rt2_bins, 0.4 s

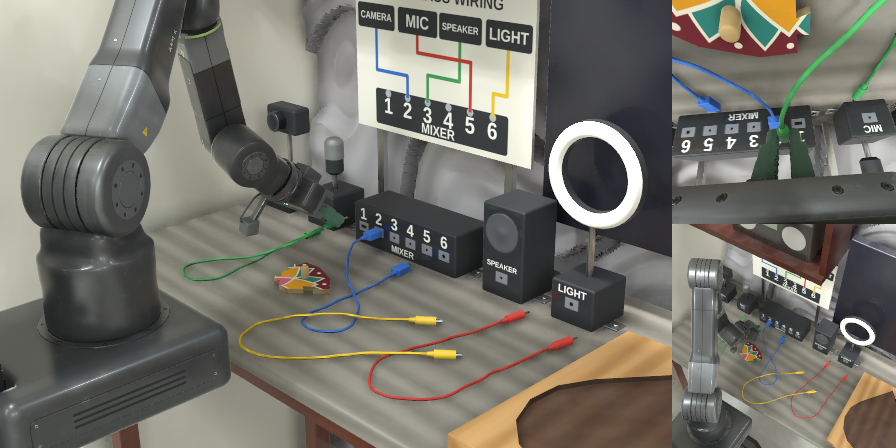R 539 117 82, 76 2 -65, -2 100 0, 10. Base. Camera -447 -1090 679, 59 72 -36, 76 -65 -3

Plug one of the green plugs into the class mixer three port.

0 137 95 100 128 136 128 255 128 128 128
